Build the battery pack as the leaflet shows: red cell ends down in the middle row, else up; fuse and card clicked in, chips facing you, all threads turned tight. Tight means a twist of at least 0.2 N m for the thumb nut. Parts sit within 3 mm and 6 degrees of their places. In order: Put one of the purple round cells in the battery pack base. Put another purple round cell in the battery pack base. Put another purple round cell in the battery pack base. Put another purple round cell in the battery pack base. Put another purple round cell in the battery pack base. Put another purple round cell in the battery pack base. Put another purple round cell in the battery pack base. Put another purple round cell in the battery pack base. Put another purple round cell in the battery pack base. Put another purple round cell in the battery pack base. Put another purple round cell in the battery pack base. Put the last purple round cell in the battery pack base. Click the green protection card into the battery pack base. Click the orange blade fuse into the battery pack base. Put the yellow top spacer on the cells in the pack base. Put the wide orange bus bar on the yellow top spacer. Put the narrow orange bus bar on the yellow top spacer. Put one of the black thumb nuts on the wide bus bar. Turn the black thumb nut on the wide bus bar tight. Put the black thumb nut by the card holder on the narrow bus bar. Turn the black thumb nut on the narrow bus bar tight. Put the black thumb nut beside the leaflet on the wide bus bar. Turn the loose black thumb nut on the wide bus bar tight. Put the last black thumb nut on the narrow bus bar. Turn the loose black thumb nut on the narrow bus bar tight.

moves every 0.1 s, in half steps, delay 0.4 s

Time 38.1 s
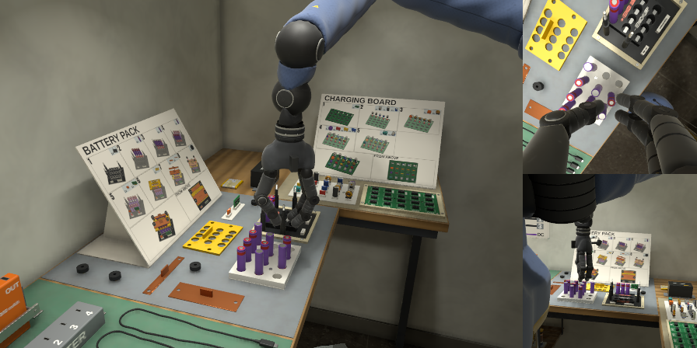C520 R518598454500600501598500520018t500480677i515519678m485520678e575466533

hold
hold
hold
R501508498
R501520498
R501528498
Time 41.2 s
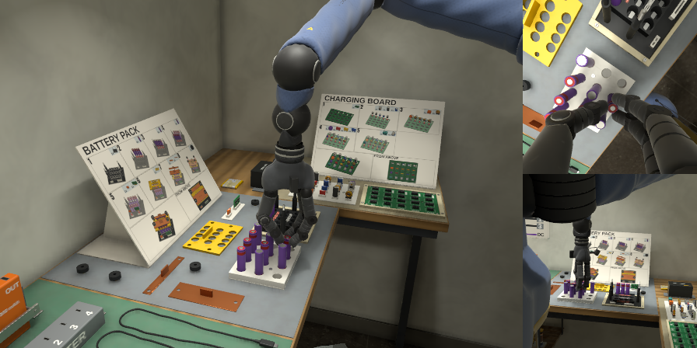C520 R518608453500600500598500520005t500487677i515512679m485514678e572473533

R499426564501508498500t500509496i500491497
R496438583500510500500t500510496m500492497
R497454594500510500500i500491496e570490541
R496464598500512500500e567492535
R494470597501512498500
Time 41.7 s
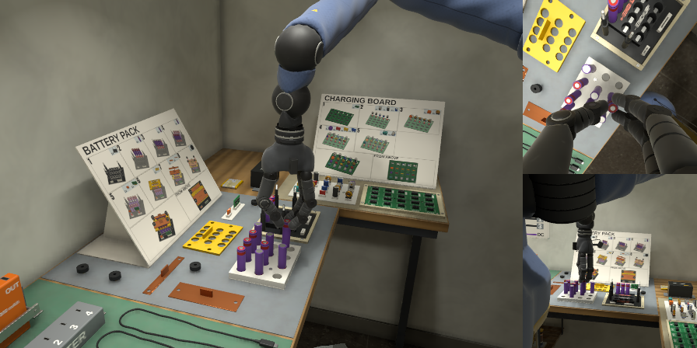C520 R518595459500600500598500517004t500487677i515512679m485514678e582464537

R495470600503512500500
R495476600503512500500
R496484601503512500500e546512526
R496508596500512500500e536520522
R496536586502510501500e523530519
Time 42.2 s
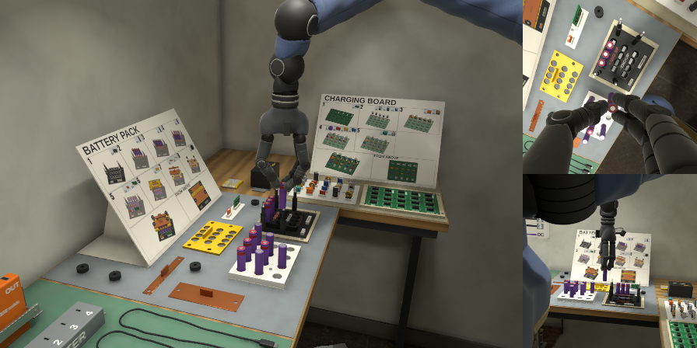C520 R516585485500600499600500507004t500487677i515512678m485514678e600463547

R498560558503506500500e504536514
R498568530503504500500e492538509
R499556510e491530505
R500532500
R503512497
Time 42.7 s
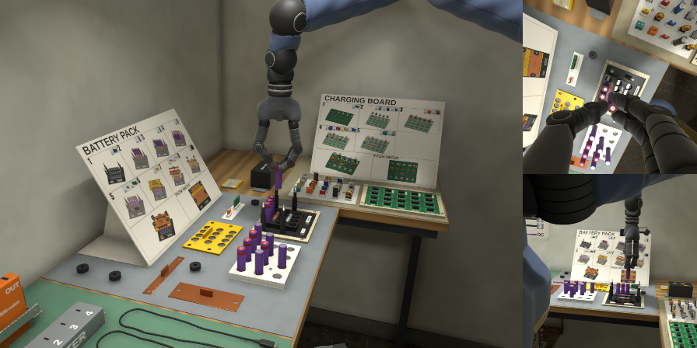C520 R515588511500600499600500497004t500487677i515512678m485514678e609468553

R503502497
hold
hold
hold
hold
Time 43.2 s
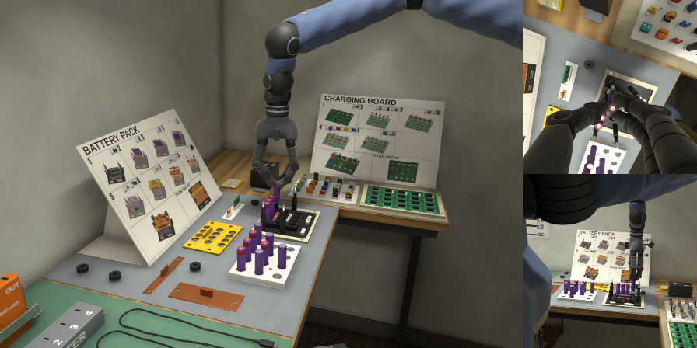C520 R515599514501600500600499496004t500487677i515512678m485514678e607472554

hold
R494506498
R487516500498500499500
R488520498
R494518498
R500516497
R501514498
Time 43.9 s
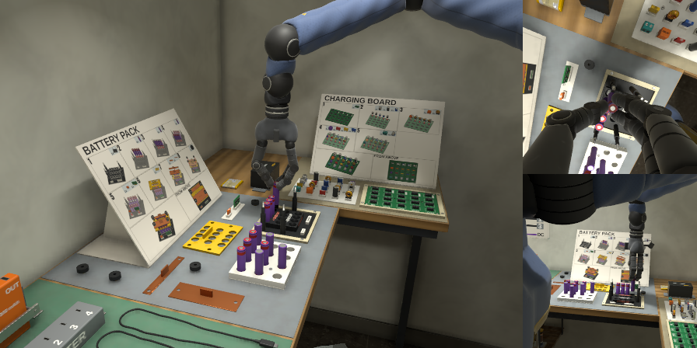C520 R513601514501600500600499496004t500487677i515512678m485514678e605473553

R501508498
hold
Rt500511495i500492497m500491496
hold
R503498497501500498500t500508497i500494498m500493497
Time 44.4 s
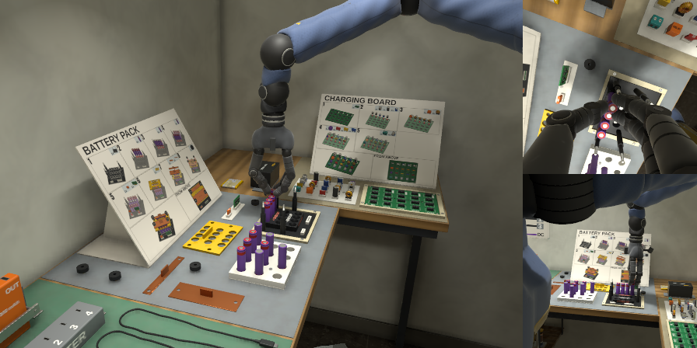C520 R512605514501600499600499496004t500487677i515512678m485514678e603476553

Rt500503499i500498499m500498499
R500498497500500500500t500499500i500501500m500501500
Rt500498500i500502500m500502500
Rt500497500i500503500m500503500
Rt500496500i500504500m500504500
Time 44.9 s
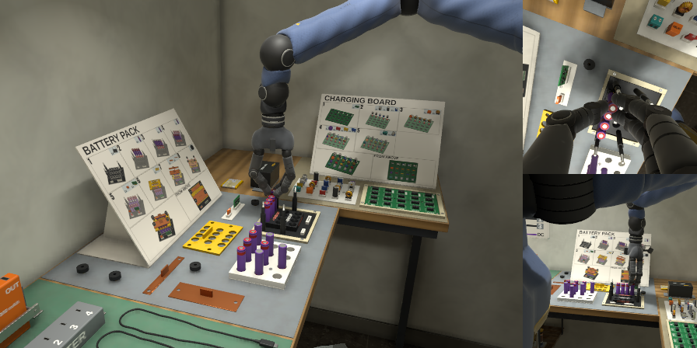C520 R512605514502600500600498496004t500487677i515512678m485514678e603476553

Rt500494500i500508500m500507500
Ri500508500m500506500
Ri500507500m500505500
Ri500502500m500501500
Ri500499500m500497500
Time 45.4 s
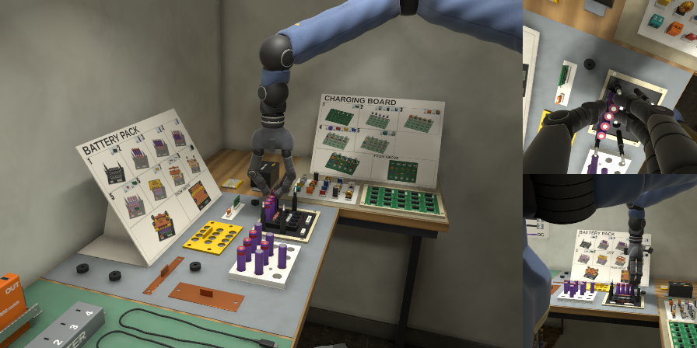C520 R512606514502600500600498496012t500482677i515515678m485518678e603476553

Ri500498500m500496500
R501494496
R501484490i500499500
R498472480
R490466450500496500500e480478486
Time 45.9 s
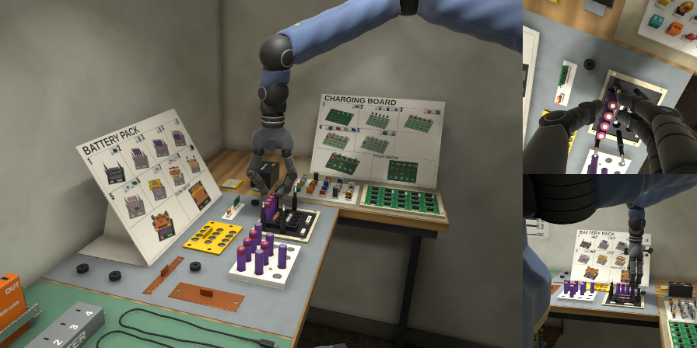C520 R512606514502600500600498496020t500479677i515521678m485521678e603476553

R483466418500494500500
R478474398502492501500
R478484393502492501500
R478488393500492500500e436490462
R478490395499492502500e437488457
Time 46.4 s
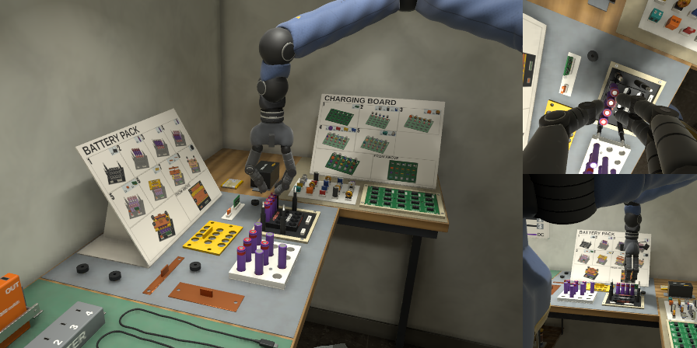C520 R510599504501600500600499498019t500479677i515520678m485520678e598471549

R481494401499494502500
R484498413499494502500
R489506441
R494512469
R499508489
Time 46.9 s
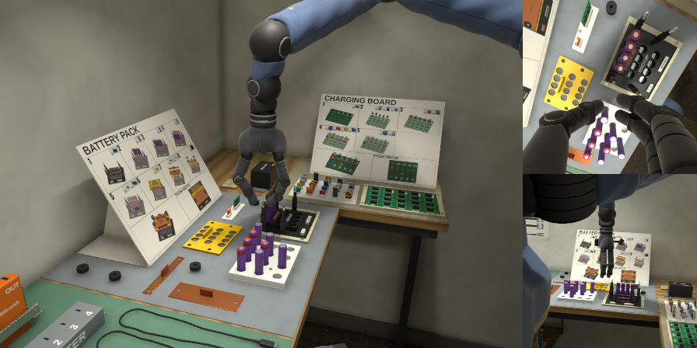C520 R504597477500600501600500505019t500479677i515520678m485520678e582468539

hold
hold
hold
hold
hold
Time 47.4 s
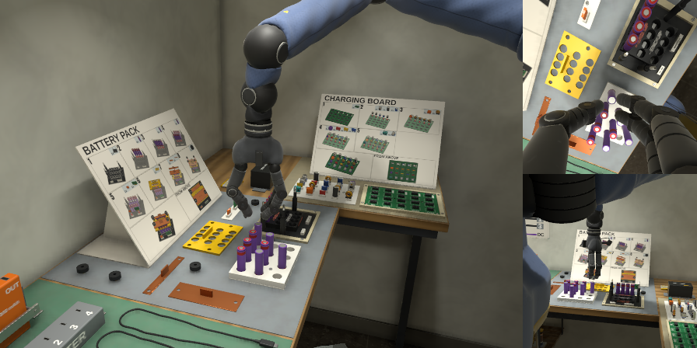C520 R502599469500600500600500507019t500479677i515520678m485520678e576469535

hold
R503508497
R503520497
R501530498
R498530499e490514497
R500524497e491512498
R501514498
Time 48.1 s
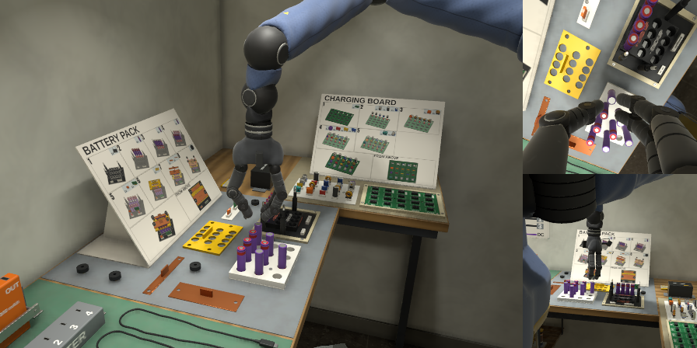C520 R502602468500600500600500507019t500479677i515520678m485520678e576471535

R501506498
hold
R503498497
hold
hold
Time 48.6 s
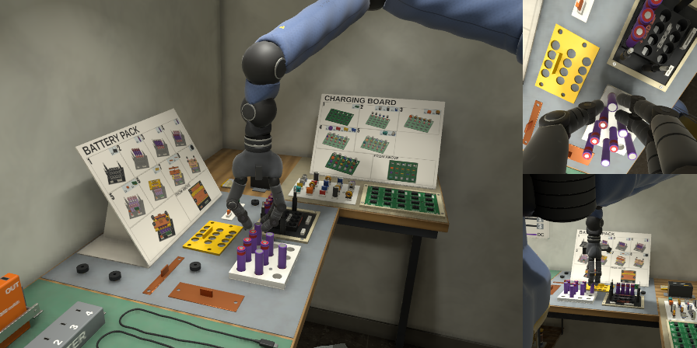C520 R502608469500600500600500507019t500479677i515520678m485520678e574473535

hold
Rt500506499i500495500m500495500
hold
Rt500506500i500495500m500495500
Rt500505500i500495500m500495500
Rt500499500i500498500m500495500
Rt500502499m500499499
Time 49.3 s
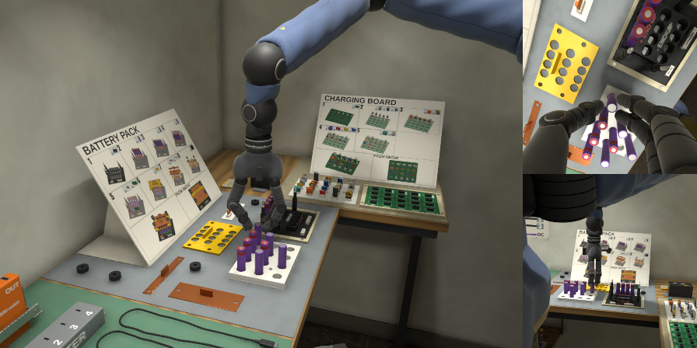C520 R502608468500600500600500507014t500481677i515518678m485518678e574474535

Rt500506497i500497498m500497498
Rt500510496i500494497m500496497
Rt500508497i500495498m500495498
hold
Rt500506498
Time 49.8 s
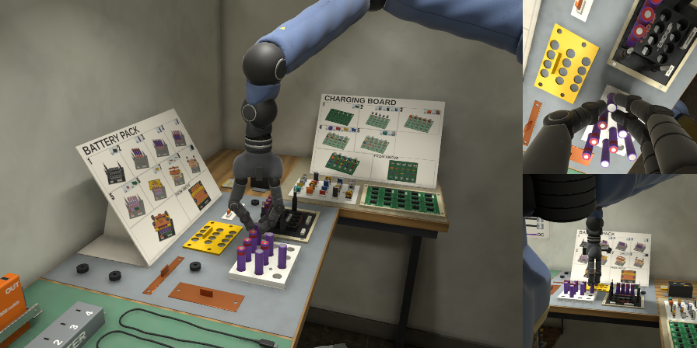C520 R502608468500600500600500507008t500483677i515515679m485513679e574474535

hold
R500496497
hold
R501488498
R501476498
R505452504500498500500
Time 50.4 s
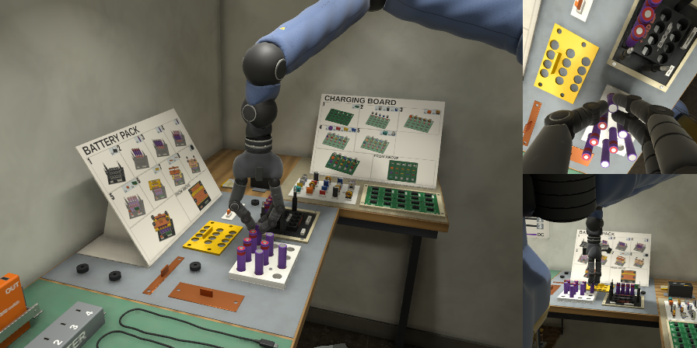C520 R502608468500600500600500507005t500486676i515514678m485514678e574474535

R513428513500496500500
R523416532500494500500
R536426551501490498500e565464531
R542442569501488498500t500507497i500494498m500493498e573472535
R547456575501486498500t500508497e579484540
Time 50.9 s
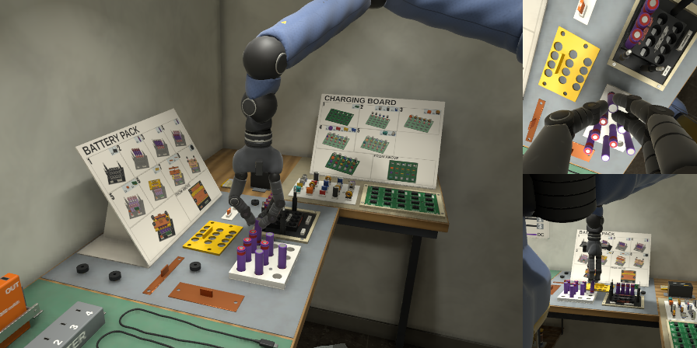C520 R503601470500600500600500508005t500486676i515514678m485514678e578469536

R547476575501486498500m500492497e574498539
R541502566501488498500i500494498e560512534
R528530544501492498500e534524525
R515556523501494498500t500507497i500495498m500494497e506534515
R506560508t500506498m500494498e492534509
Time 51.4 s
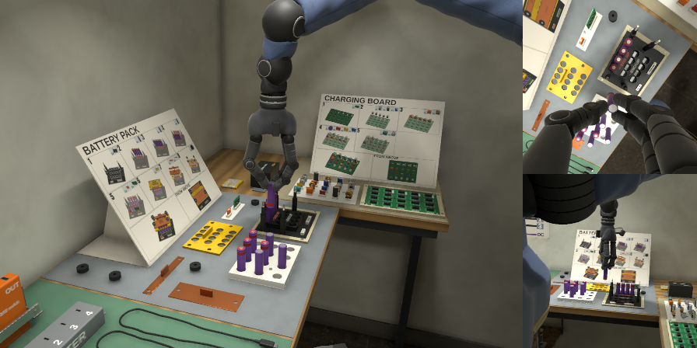C520 R512585486499600500598501518005t500487676i515513678m485513678e598463546

R503544500
R501520498t500507497
R503506497t500508497m500493497
hold
hold
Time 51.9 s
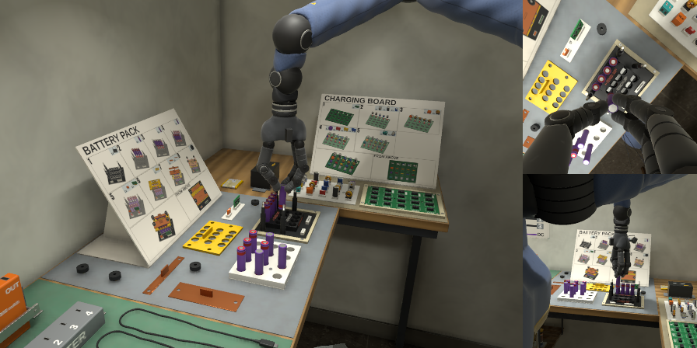C520 R518597495501600500597499524005t500486676i515513678m485513678e601469550

hold
Rt500506498i500496499m500495498
hold
hold
R494504498501500498500
R490512497501500496500
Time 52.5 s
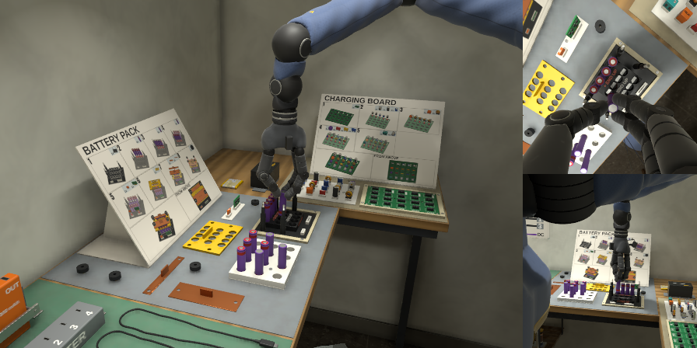C520 R518599495500600500597500524004t500487676i515513678m485513678e601470550

R488518495
R495518496500500497500
R500516497
R501514498
R501514498
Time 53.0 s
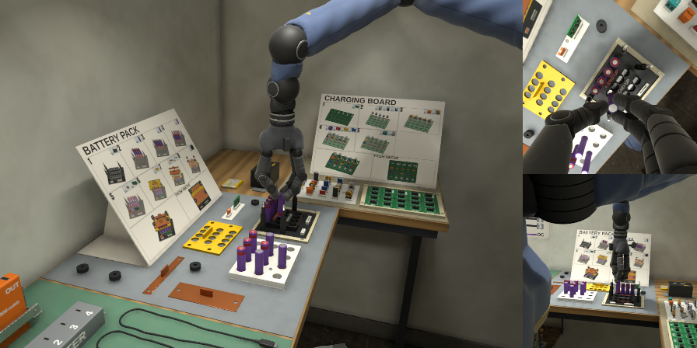C520 R516601495502600500597498524005t500486676i515513678m485514678e597471549

R500512497
R501506496
hold
hold
hold
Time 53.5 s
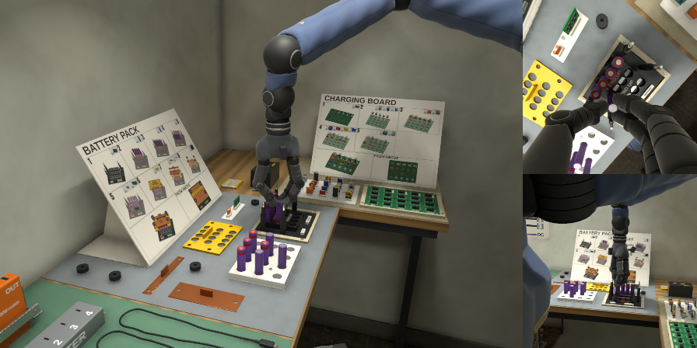C520 R516606495503600500597497524005t500486676i515513678m485514678e595474548

R501496498t500503499i500498499m500497499
Rt500501500i500499500m500499500
Rt500498500i500502500m500502500
Rt500497500i500503500m500503500
Rt500496500i500504500m500504500
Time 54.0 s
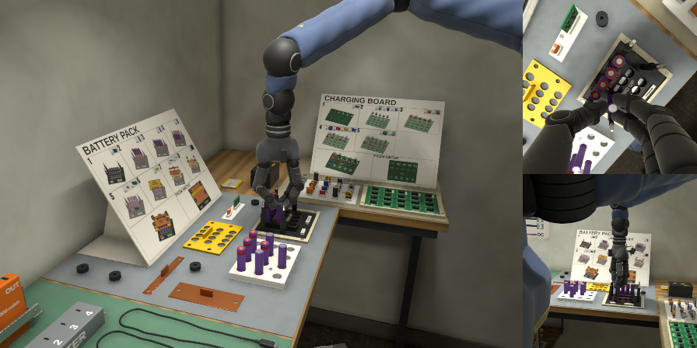C520 R516606495503600500597497524005t500486677i515513678m485514678e595474548

Rt500495500i500505500m500505500
Rt500495500i500505500m500505500
Rt500495500i500502500m500502500
Rt500495500
Rt500495501m500499500
